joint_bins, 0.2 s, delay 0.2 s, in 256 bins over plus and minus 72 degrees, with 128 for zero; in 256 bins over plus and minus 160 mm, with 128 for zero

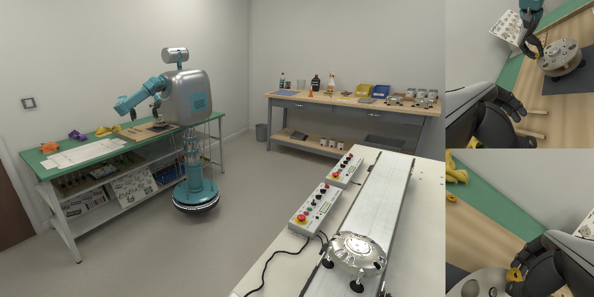R joints 63 7 -87 83 23 -87 94, 496 6 106, 0 1 -100, 97 -25 0, 18, tips 13 28 124, 23 62 125, 6 61 125. L joints 26 61 -32 112 70 -58 -12, 431 275 166, 0 0 -100, -71 70 0, 34, tips 15 -22 124, 24 -71 125, 7 -71 125. Torso joints 410. Base. Camera -1534 1245 739, 62 -67 -41, -75 -66 -4

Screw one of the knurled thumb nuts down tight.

131 116 128 106 137 122 147 53 128 124 129 128 130 129 128 130 129 128 128 128 129 128 128 129 90 128 128 128 128 128 128 128 128 128 128 128 128 128
